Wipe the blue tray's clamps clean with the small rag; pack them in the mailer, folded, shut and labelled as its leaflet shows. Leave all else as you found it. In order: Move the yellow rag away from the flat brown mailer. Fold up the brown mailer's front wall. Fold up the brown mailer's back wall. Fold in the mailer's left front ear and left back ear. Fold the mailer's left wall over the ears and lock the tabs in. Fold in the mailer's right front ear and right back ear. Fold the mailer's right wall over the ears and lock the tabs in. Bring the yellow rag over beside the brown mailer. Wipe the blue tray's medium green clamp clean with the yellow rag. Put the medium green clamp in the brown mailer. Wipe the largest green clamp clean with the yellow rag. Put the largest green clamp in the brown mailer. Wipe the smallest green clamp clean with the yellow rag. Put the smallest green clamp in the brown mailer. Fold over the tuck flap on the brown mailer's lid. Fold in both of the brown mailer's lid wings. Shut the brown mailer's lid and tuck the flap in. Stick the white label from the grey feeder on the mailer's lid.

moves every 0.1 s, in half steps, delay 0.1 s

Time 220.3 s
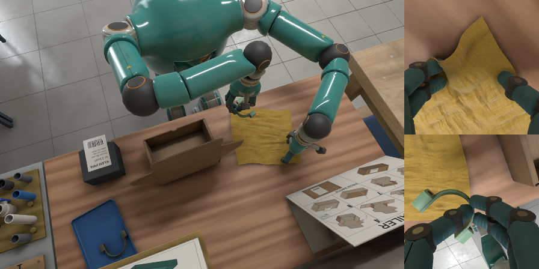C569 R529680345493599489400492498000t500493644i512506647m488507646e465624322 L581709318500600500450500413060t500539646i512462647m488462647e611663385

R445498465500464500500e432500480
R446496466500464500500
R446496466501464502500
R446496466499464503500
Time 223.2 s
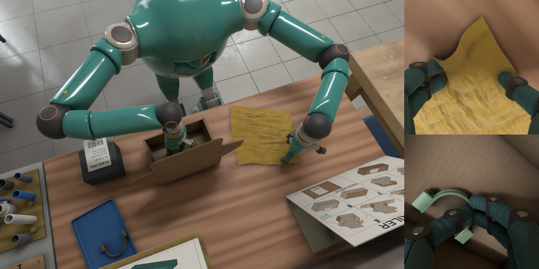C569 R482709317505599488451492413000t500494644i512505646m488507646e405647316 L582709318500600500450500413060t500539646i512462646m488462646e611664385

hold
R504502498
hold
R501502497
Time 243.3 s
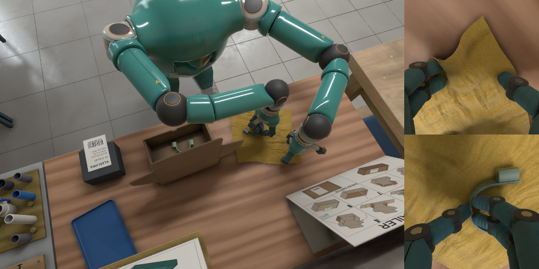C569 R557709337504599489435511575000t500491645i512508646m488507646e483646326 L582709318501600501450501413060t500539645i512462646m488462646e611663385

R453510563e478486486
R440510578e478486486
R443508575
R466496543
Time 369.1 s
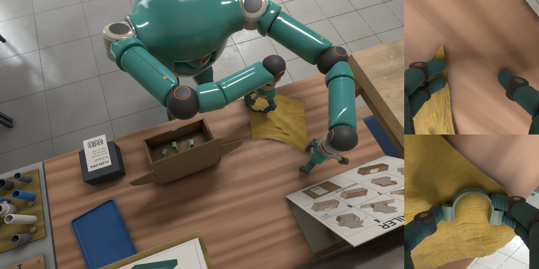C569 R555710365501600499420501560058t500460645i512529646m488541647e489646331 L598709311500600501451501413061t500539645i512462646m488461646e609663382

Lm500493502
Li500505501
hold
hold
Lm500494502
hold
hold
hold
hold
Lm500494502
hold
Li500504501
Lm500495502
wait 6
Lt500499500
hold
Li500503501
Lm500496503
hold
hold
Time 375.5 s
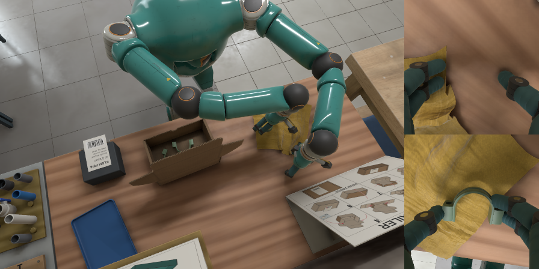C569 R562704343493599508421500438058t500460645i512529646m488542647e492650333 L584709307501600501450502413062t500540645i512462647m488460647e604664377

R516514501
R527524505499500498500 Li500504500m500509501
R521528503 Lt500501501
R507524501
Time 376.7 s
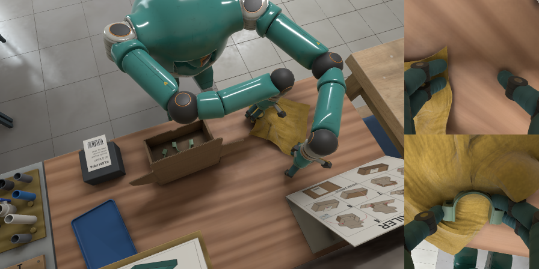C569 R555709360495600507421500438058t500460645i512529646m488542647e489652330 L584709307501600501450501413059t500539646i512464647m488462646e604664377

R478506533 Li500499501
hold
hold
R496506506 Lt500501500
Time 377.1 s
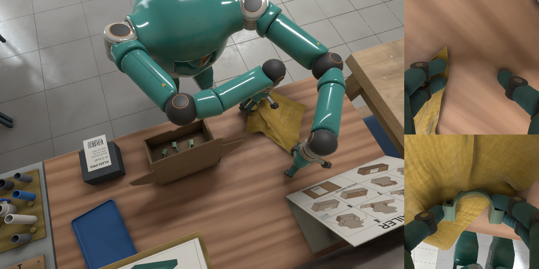C569 R551709366495600507421500439058t500460645i512529646m488542647e488652329 L584709307501600501451501413060t500539646i512463647m488462647e604664377

Li500499500
hold
Li500498501
hold
R497506508
R495506512 L498532496
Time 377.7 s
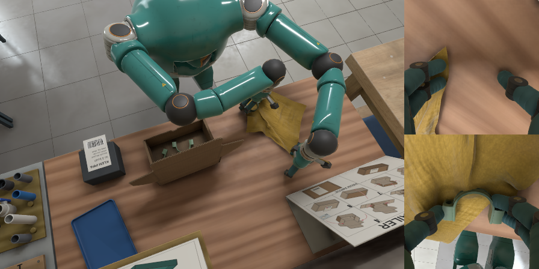C569 R551709366495600507421500439058t500460645i512529646m488542647e488652329 L584709307501600501451501413060t500539645i512463646m488462647e604664377

R493506517 L500532496
R494506516 L501532493
R497506512 Li500498501
R497508512 L501532493
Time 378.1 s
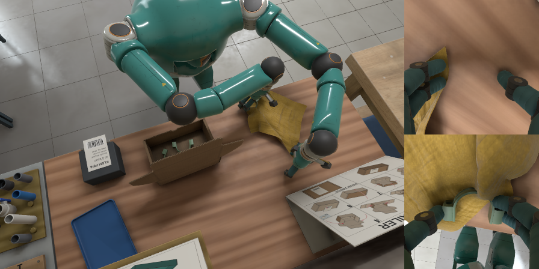C569 R550709369495600507421500438058t500460645i512529646m488542647e488652330 L584709307501600501450501413060t500539645i512462647m488461647e604664376

R495508513 L503532492
R496508515 L502532490t500502501
R496508515 L504532489m500510500
R496506515 Lt500503501m500511500
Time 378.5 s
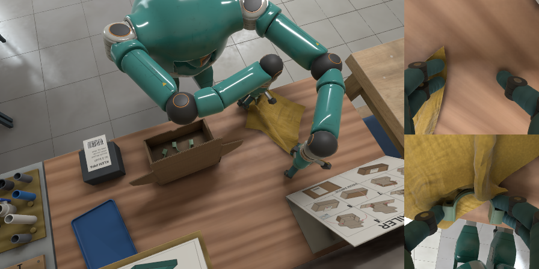C569 R549709372495600507421500438058t500460645i512529646m488542647e488652330 L583708306500600502451502413061t500537645i512460647m488459647e603664376

R497506512 L506534490i500501500
R495506513 L506534490t500505500i500502500m500513499
R494506516 L507534488
R494506516 Li500503500m500514499
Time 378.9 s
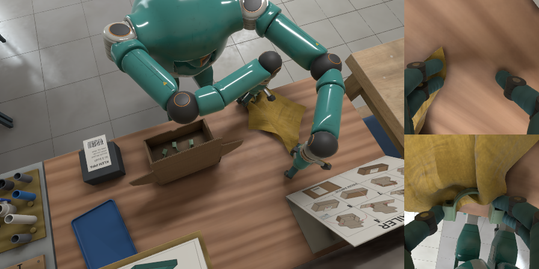C569 R549709374495600507421500438058t500460645i512529646m488542647e489652330 L583709306500600501451501413061t500537645i512459647m488459647e603664375

R494506516 L507532488496502500500t500506501i500504501
R495506518 L509532487m500516499
R494506519 Lt500506501i500505500
Lt500506501i500506500m500517499
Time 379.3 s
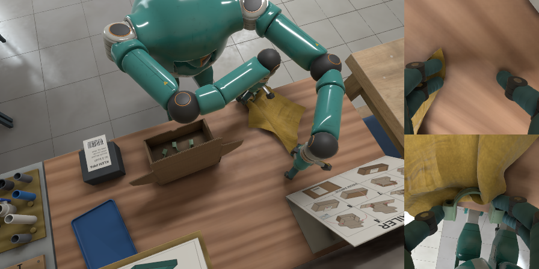C569 R548709376495600507421500439058t500461645i512530646m488542647e489652331 L584709305500600501451501413063t500538645i512458646m488459646e603664375

R495506512 L506532490i500507500
L505532491i500506501m500516500
Li500504501m500513500
hold
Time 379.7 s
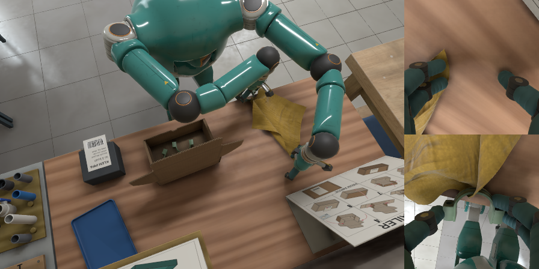C569 R548709378495600507421500438058t500461645i512530646m488542647e490652331 L584709305500600500450500413059t500540646i512463646m488464646e603664375

Li500502501m500511500
Lm500510500
Lt500503500i500501501m500509500
Lt500503501m500508501
R500506496 Lt500502501i500500502
R508504480 Lm500507501
R516504461 Lt500502500i500500501
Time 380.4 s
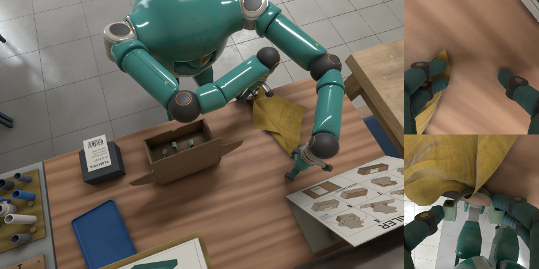C569 R548709377495600507422500438058t500461645i512529646m488542647e490652331 L584708305500600501450501413059t500540646i512464647m488465647e603664375

R523502447 Li500499501m500506501
R526500439
R527488440496504497500 Lm500505501
R527474447493508495500
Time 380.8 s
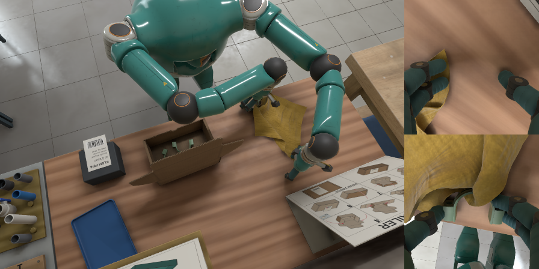C569 R552709366494600507421500438058t500461645i512530646m488542647e489652330 L584708304501600501450501413059t500540646i512463647m488464647e602664375

R529464450489512492500 Lt500501500i500499501m500504501
R530466452489512492500
R536480447493506495500 Li500498501
R540498440497502499500 Lm500503500
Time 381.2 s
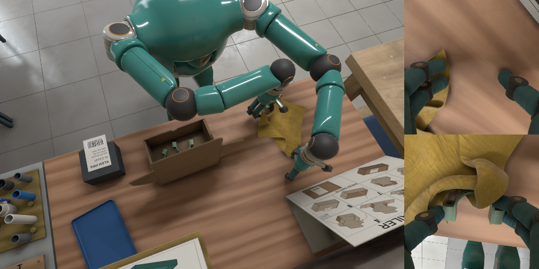C569 R559702356500600500417500445058t500461645i512530646m488542647e488647331 L584708304501600501450501413060t500540646i512463647m488464647e602664374

R538506446 Lt500501500i500498500
R530506456 Lm500503500
R517504476 Lm500503501
Li500499501m500502501
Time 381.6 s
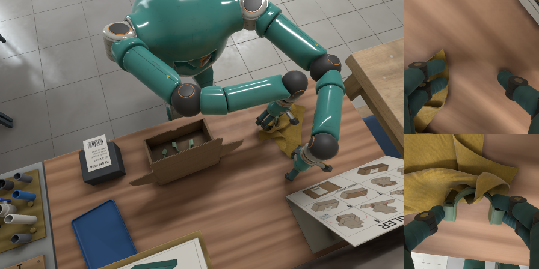C569 R565702346500600500416500445058t500461645i512530646m488542647e492647334 L584709304501600500450501413060t500539645i512462646m488463646e602664375

hold
hold
Lm500502502
hold
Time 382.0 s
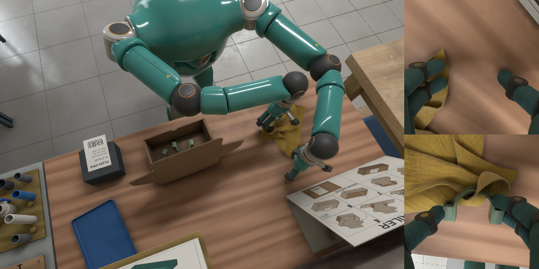C569 R565702346500600500417500445058t500461645i512530646m488542647e492647334 L584709304501600500450501413060t500539645i512462646m488463646e602664375

R503504496 Lm500501502
R505504496
hold
Li500499502
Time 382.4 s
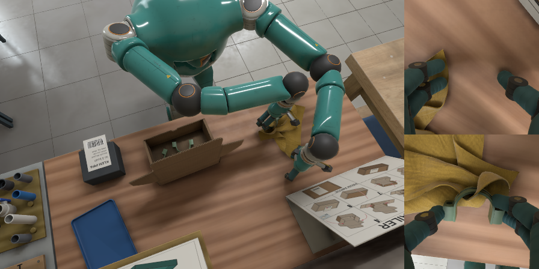C569 R566702345500600500416500445058t500461645i512530646m488542647e492647334 L584709304501600501450501413060t500539645i512462646m488463646e602664375

hold
Lm500500503
hold
Lm500500502
R495508509502504499500 Lt500499500i500500501
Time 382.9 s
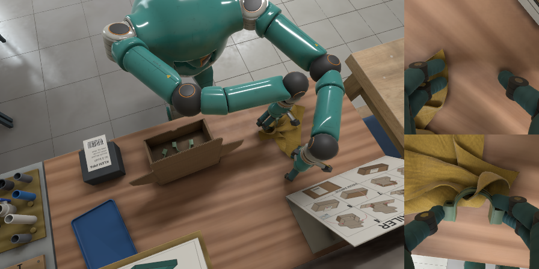C569 R566702345500600500416500445058t500461645i512530646m488542647e492647334 L584708304501600501450501413061t500540646i512461647m488463647e602664374

R484518530502510499500
R471522545501518502500 Lm500499502
R465522551501528502500
R463520552503540501500e484496486 Lt500498500
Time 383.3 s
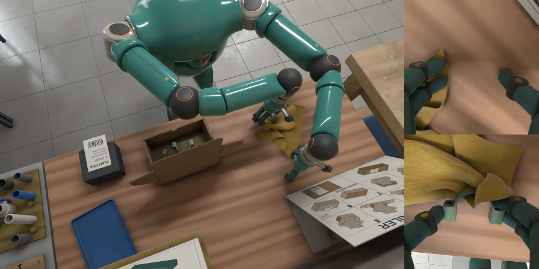C569 R562705352500600500413500451058t500461645i512530646m488542647e490648332 L584708304501600501450501413061t500540646i512461647m488463647e602664374

R465516546502554499500e485492487
R470510539500566500500
R476508529501576502500 Lm500499501
R484506521503582501500 Li500501500
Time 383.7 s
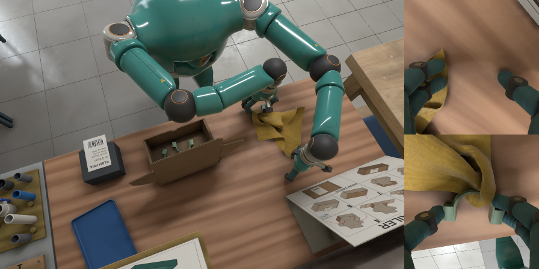C569 R553708363501600500400501495058t500461645i512530646m488542647e487647329 L584708304501600501450501413060t500539646i512461647m488463647e602664374

R489504514503584501500
R494502510503584501500 Lm500499501
R495502509501582502500 Lm500499502
R496502506501582502500
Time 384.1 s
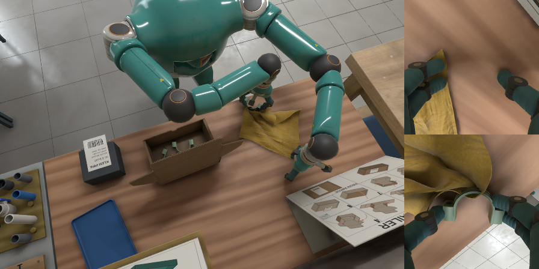C569 R551708367500600500413500549058t500461645i512530646m488542647e486646329 L584709304501600501450501413061t500539645i512461646m488462646e602664374

R498502505500582500500 Li500502501
R497502504502584499500 Lm500498502
R497502504502584499500
R498502501501584502500
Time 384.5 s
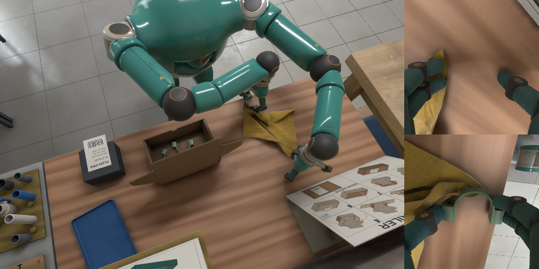C569 R550708368501600500465500594058t500461645i512529646m488542647e486644329 L584709304501600501450501413061t500539645i512461646m488462646e602664374

R500502500501584502500 Li500503501
R501500497502580499500
R503496496502574499500
R504496498503554501500
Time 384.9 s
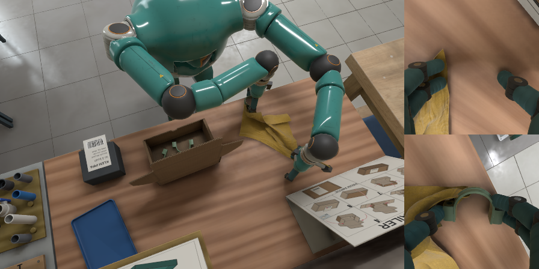C569 R549708369500600500518500598058t500461645i512530646m488542647e486642329 L584709304501600501450501413061t500539645i512461647m488462646e602664374

R502498499501526502500
hold
R503502496 Li500503501
Li500504501
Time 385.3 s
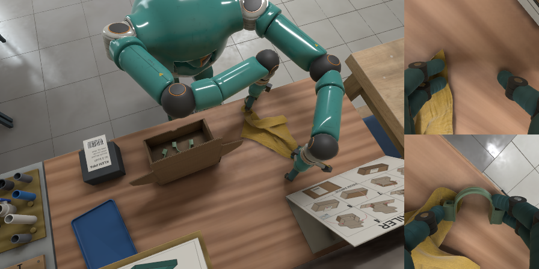C569 R549707369500600500542500591058t500461645i512530646m488542647e486641330 L584709304501600501450501413060t500539645i512461647m488462646e602664374

Lm500497502
hold
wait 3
R505478491500502500500
R513456480
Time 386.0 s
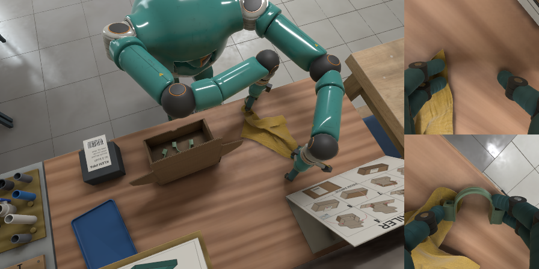C569 R549707369500600500542500591058t500461645i512530646m488542647e486641330 L584709304501600501450501413060t500539645i512461647m488462646e602664374

R528454453500502500500
R542466426500502500500 Li500504500
R550480411500502500500 Lm500496502
R554496409500502500500
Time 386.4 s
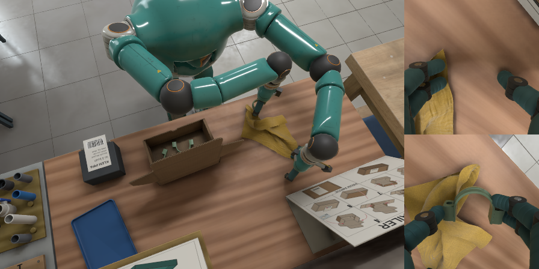C569 R556698357500600500544500590058t500461645i512530646m488542647e486638330 L584709304501600501450501413060t500539645i512462647m488462646e602664374

R550516411500504500500
R546532420
R533550444499502498500
R520558468499502498500
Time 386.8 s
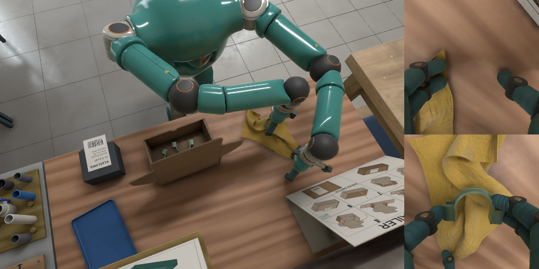C569 R565702339500600501545499589058t500461645i512530646m488542647e491642334 L584709304501600501450501413060t500539645i512462646m488462646e602664374

R511544486 Li500503501
R503524496 Lm500496502
R488510512
R473506527
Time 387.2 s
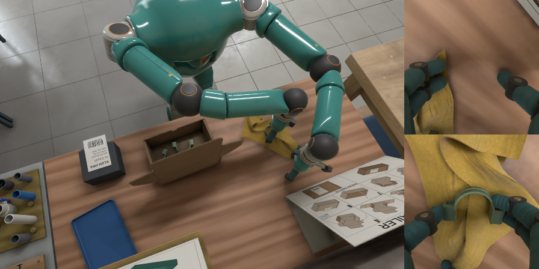C569 R566709338501600500546500589058t500461645i512530646m488542647e492647334 L584709304501600501450501413060t500539645i512462647m488462646e602664374

R467506532
R467506532 Lm500495502
R467506534
R467506534
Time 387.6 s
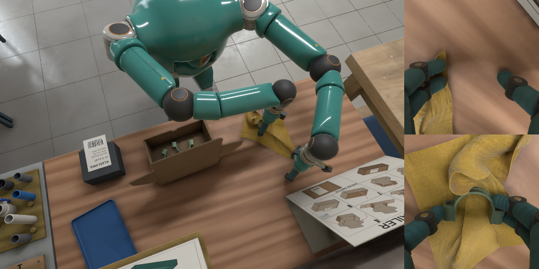C569 R559709345501600500546500589058t500461645i512530646m488542647e487645329 L584709304501600501450501413060t500539645i512462647m488462646e602664374

R467506534 Lt500500501
R468506535 Lt500501500
R467506536
R466508535 Lt500501500
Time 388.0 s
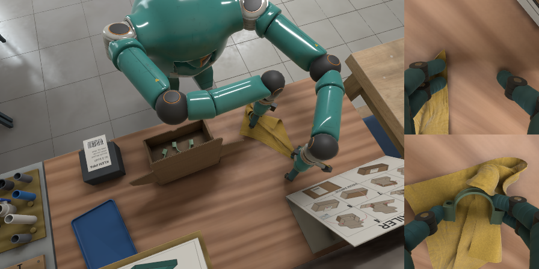C569 R552709352501600500546500589058t500461645i512529646m488542647e482644326 L584708304501600501450501413060t500539646i512462647m488462646e602664374

R466508535501500502500
R470508535 Li500502500
R482510522
hold
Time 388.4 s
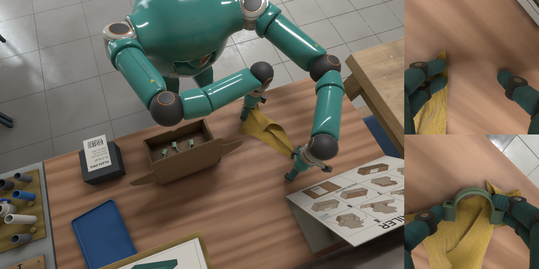C569 R545708359502600500547500588058t500460645i512529646m488542647e479642324 L584709304501600501450501413060t500539646i512462647m488462646e602664374

hold
hold
hold
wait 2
R505486497 Li500502501
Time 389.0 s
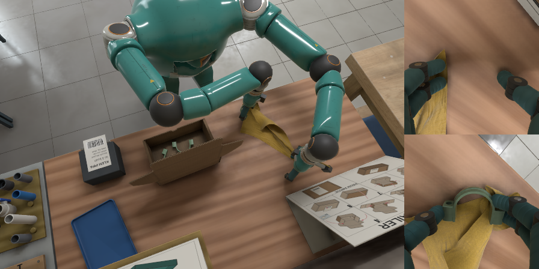C569 R545709359502600500547499588058t500460645i512530646m488542647e479642324 L584709304501600501450501413060t500539646i512462646m488462646e602664374

R514466489 Lm500495502
R540466463 Lt500501500
R565478442
R578494431
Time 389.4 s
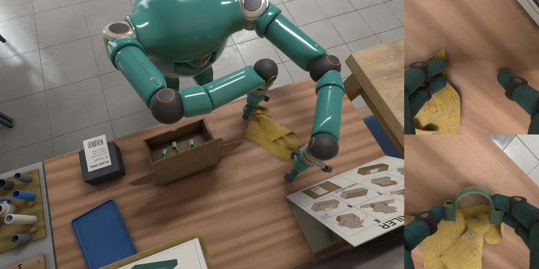C569 R548703356501600500546500589058t500461645i512530646m488542647e480640326 L584709304501600501450501413060t500539646i512462647m488462646e602664374

R578508431 Lm500494502
R573526435
R561538443
R534532470
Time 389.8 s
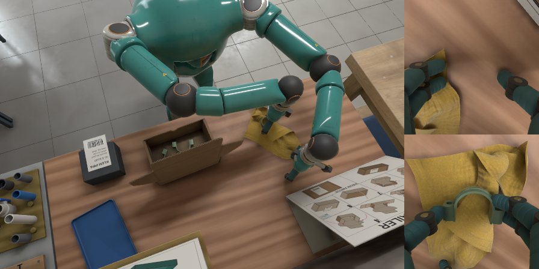C569 R564704342500600501546499589058t500461645i512530646m488542647e490644333 L584709304501600501450501413060t500539645i512462647m488462646e602664374

R505520497
R481510525
R465506546
R457504554
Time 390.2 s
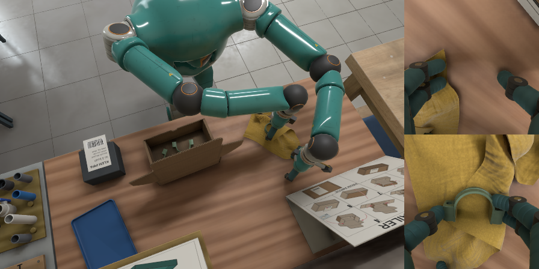C569 R566709341500600500546500589058t500461645i512530646m488542647e492647334 L584709304501600501450501413060t500539645i512462647m488462646e602664374

R457504554
R458504556
R458504556e484484490 Le507518510
R457504554
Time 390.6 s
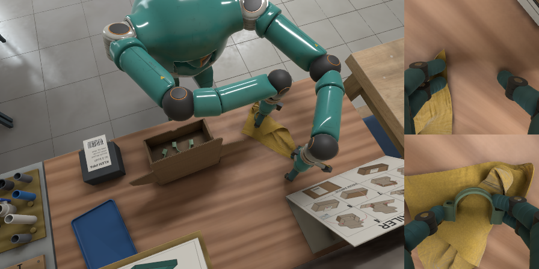C569 R556709354501600500546500589058t500461645i512530646m488542647e486644329 L584709304501600501450501413060t500539645i512462647m488462646e602664374

R460502551
R478486528
R504470498
R534468461
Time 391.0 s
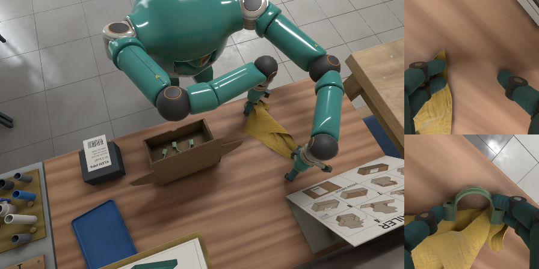C569 R548707364501600500546500589058t500461645i512530646m488542647e483640328 L584709304501600501450501413060t500539645i512462647m488462646e602664374

R557478430 Lt500501500
R566494417
R567510414
R562528421 Lm500493502
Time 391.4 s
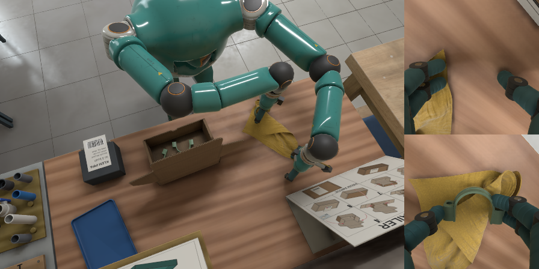C569 R558702351500600500546500589058t500461645i512530646m488542647e487640330 L584709304501600501450501413060t500539645i512462647m488462646e602664374

R553538432
R529532464
R503520496 Lt500502500
R480510528
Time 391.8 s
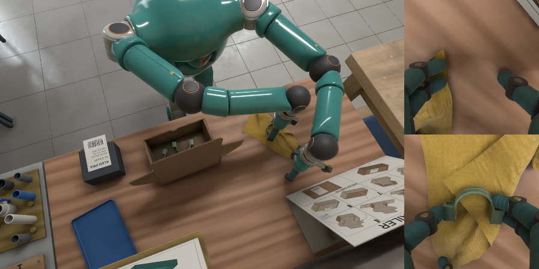C569 R568708338500600501546499589058t500461645i512530646m488542647e494647336 L584709304501600501450501413060t500539645i512462647m488462646e602664374

R465506546
R457504554 Li500501501
R457504554 Lt500500501
R457504554
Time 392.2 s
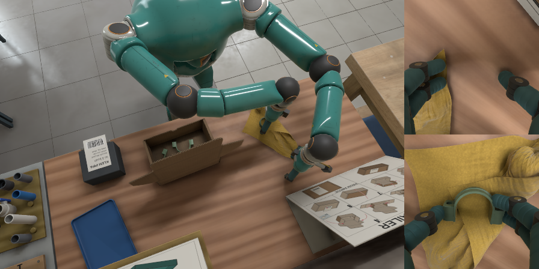C569 R560709349501600500546500589058t500461645i512530646m488542647e487644330 L584709304501600501450501413061t500540645i512462647m488462646e602664374

R457504554
R460504555
R463504552 Li500502500
R477504531
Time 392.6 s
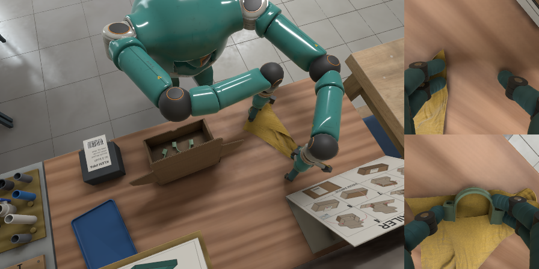C569 R551709360501600500546500589058t500461645i512530646m488542647e484642328 L584708304501600500450501413061t500540646i512462647m488462647e602664374

Lt500500499
hold
hold
Lt500499500
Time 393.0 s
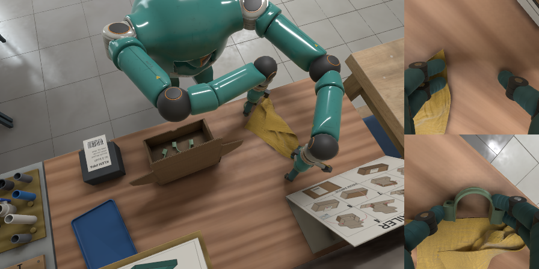C569 R548709364501600500546500589058t500461645i512530646m488542647e484642328 L584709304501600501450501413061t500540645i512462646m488462646e602664374

hold
L505530502
L505514502
L507496501
L504480500
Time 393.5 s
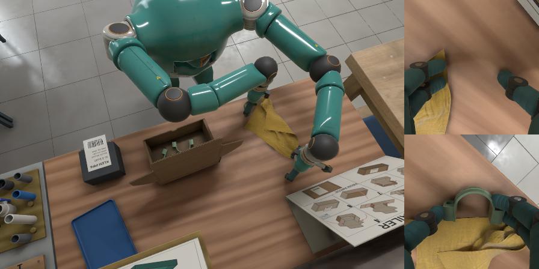C569 R549709364501600500546500589058t500461645i512530646m488542647e484642328 L584708304501600501450501413060t500539645i512463647m488461647e602664374

L502468499i500499500m500497501
R498500501 L500476500m500504499
Lm500506498
L499500498
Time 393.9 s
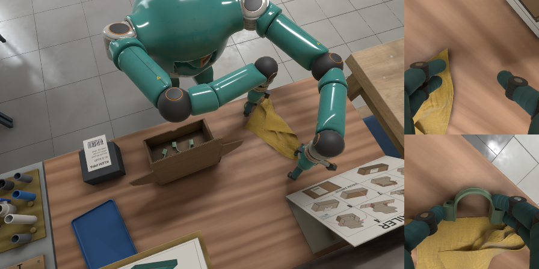C569 R549709364501600500546500589058t500461645i512530646m488542647e484642328 L585704304500600500450500413062t500539645i512463647m488458648e603662375

hold
L499500503t500496500i500504500m500504500
L499500516t500488500i500512500m500512500
L499500530t500488500i500512500m500512500e522496523
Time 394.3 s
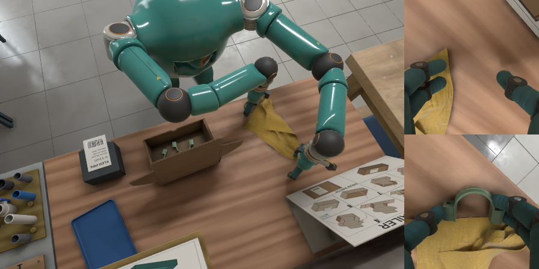C569 R548709364501600500546500589058t500461645i512530646m488542647e484642328 L584704304500600499450499413056t500537645i512464647m488463647e603662375

L499500538t500490500i500511500m500512500
L500500540t500493499i500505499m500505499
L500500540t500497500i500503500m500503500
L498502541t500493498i500506498m500506498
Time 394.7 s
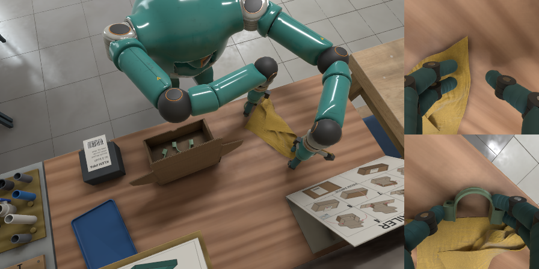C569 R549709364501600500546500589058t500461645i512530646m488542647e484642327 L584703313500600499450499413032t500524645i512476646m488476646e608661381

L498500541t500486496i500512497m500512497
L499502538t500501501i500499501m500500501
L500514527t500506502m500496502
R500500500 L499526516i500494502
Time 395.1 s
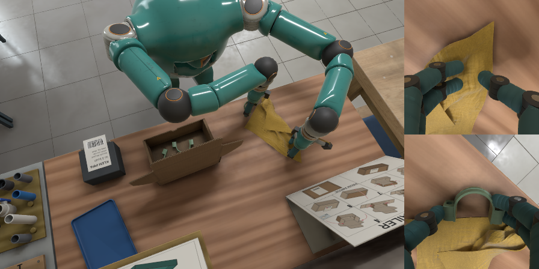C569 R549709364501600500546500589058t500461645i512530646m488542647e484642327 L584704321500600499450499413020t500518644i512481646m488481646e613661388

L499530507
L499528503m500499500
L498518501
hold
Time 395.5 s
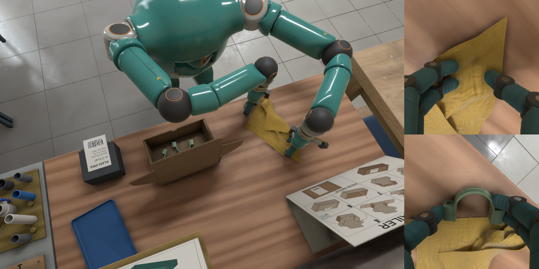C569 R548709364501600500546500589058t500461645i512530646m488542647e484642327 L584709323500600499450499413029t500523645i512478646m488478646e614664390

hold
R502490499500496500500 L502514486
R502480499501490502500 L506514471
R502474495501486502500 L509516460t500502501i500499501
